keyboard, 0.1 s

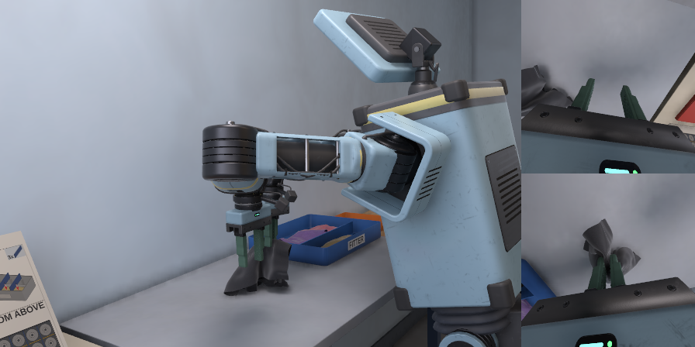R 8 395 1471, -5 100 -6, -63 -8 -77, 9. L -40 375 1256, 0 100 0, -61 0 -79, 48. Base. Camera 534, -1 14 99, 100 5 0

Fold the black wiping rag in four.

R> d7 f11 w9 k1 j1 x4 L> d6 f4 w10 x2
